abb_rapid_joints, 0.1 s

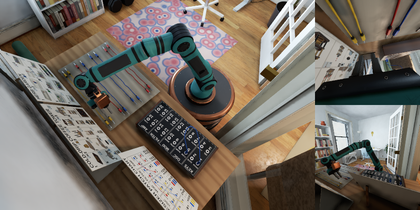R joints 34 27 85 45 95 -125, 781 -296 85, 12 78 -62, -99 13 -2, 21. Base. Camera 1005 149 1113, -39 -23 -89, -60 79 6
MoveAbsJ [34.1,26.7,85.2,45.4,94.5,-124.6], vmax, fine, tool0;
g_MoveTo 21.1;
Set_base [0.0,0.0,0.0];

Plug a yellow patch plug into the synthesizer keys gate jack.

MoveAbsJ [34.9,28.4,85.3,47.3,95.5,-125.0], vmax, fine, tool0;
Set_base [0.1,0.2,0.0];
